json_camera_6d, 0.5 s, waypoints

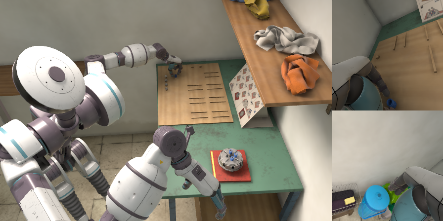R 120 286 982, 4 72 70, 75 44 -50, 119, tips 21 -14 152, 30 130 154, 6 130 155. L 67 -266 2153, 3 71 70, -85 39 -36, 14, tips 21 -34 153, 23 -82 155, 9 -54 93. Base. Camera 1351, -4 -72 -69
{"right": {"position": [0.120, 0.286, 0.982], "rotation": [0.659, -0.546, 0.518, 0.751, 0.437, -0.496], "gripper": 0.119, "thumb": [0.021, -0.014, 0.152], "index": [0.030, 0.130, 0.154], "middle": [0.006, 0.130, 0.155]}, "left": {"position": [0.067, -0.266, 2.153], "rotation": [0.526, 0.582, -0.620, -0.850, 0.387, -0.357], "gripper": 0.014, "thumb": [0.021, -0.034, 0.153], "index": [0.023, -0.082, 0.155], "middle": [0.009, -0.054, 0.093]}, "base": [0.000, 0.000, 0.000]}

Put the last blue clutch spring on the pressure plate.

{"right": {"position": [0.120, 0.286, 0.983], "rotation": [0.659, -0.546, 0.517, 0.751, 0.437, -0.496], "gripper": 0.119, "thumb": [0.021, -0.014, 0.152], "index": [0.030, 0.130, 0.154], "middle": [0.006, 0.130, 0.155]}, "left": {"position": [0.068, -0.261, 2.157], "rotation": [0.526, 0.582, -0.620, -0.850, 0.388, -0.357], "gripper": 0.013, "thumb": [0.022, -0.035, 0.153], "index": [0.023, -0.080, 0.155], "middle": [0.009, -0.054, 0.093]}, "base": [0.000, 0.000, 0.000]}
